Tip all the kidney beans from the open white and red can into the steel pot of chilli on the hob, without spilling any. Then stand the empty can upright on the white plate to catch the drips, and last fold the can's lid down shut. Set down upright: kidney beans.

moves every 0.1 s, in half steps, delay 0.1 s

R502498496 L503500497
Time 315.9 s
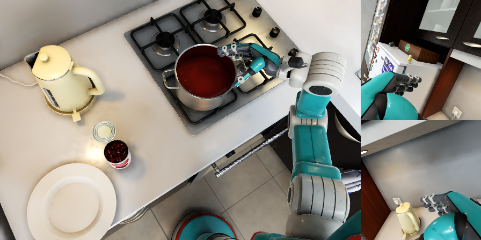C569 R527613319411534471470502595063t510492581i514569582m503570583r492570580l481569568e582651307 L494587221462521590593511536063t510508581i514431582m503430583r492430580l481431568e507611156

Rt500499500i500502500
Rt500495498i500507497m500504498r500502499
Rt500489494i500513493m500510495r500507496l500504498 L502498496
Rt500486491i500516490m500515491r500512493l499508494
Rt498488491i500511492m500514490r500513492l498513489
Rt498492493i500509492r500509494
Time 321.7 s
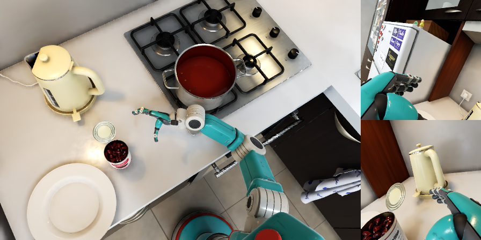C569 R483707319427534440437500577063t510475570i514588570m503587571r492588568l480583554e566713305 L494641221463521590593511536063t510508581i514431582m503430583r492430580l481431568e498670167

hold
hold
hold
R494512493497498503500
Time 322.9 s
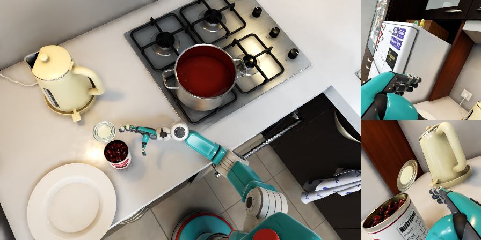C569 R471721309432513428428500569063t510475570i514588570m503587571r492588568l480583554e554723294 L494642221462521590593512536063t510508581i514431582m503430583r492430580l481431568e498671168

R473514466497498503500 L503500497
R483508475
R488504482
R495500491
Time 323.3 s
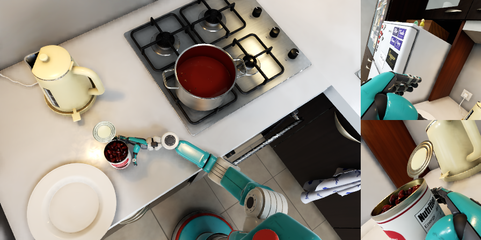C569 R465724302433508426426500567063t510475570i514588570m503587571r492588568l480583554e548725290 L494642221462521590593512536063t510508581i514431582m503430583r492430580l481431568e498671167

hold
hold
hold
hold
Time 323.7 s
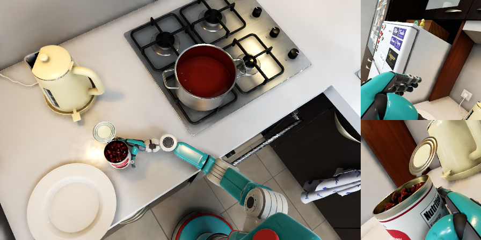C569 R464724301433509426426500567063t510475570i514588570m503587571r492588568l480583554e548725289 L494642221462521590593512536063t510508581i514431582m503430583r492430580l481431568e498671167

R503498497
R505498498
R505498498
hold
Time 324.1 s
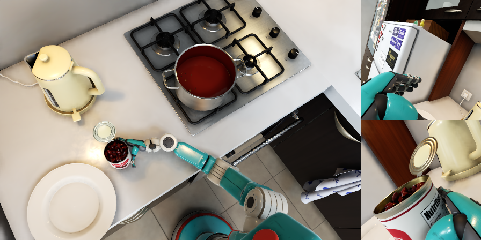C569 R464724301433509426426500567063t510475570i514588570m503587571r492588568l480583554e548725289 L494642221462521590593512536063t510508581i514431582m503430583r492430580l481431568e498671167

hold
R500498496t500502502i500494504m500495504r500495504l501497504
Rt500504504
R499498497i500495504m500495504l501497504
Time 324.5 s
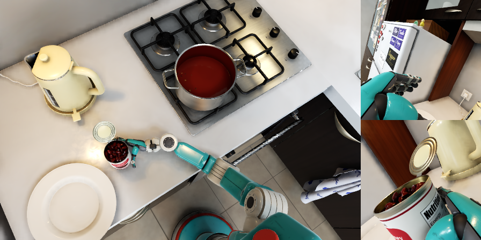C569 R464724301433509426426500567063t510476570i514587571m503587572r492587569l480583555e548725289 L494642221462521590593512536063t510508581i514431582m503430583r492430580l481431568e498671167

R501498498i500501500m500495504r500496504l501496504
Rt500502501m500495503r500496503l501496504
Rt500502501m500495503r500495503l501496504
Rt500503502m500495503r500494504l500498502
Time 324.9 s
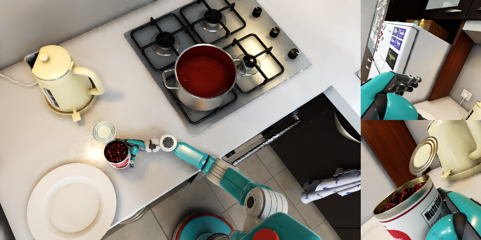C569 R464724301433509426426500567063t510479574i514584573m503580577r492581574l481578560e548725289 L494642221462521590593512536063t510508581i514431582m503430583r492430580l481431568e498671167

Rt500503503m500499500r500495503l500500499
Rt500503502m500501499r500495503
Rt500504502r500498501
Rr500499500
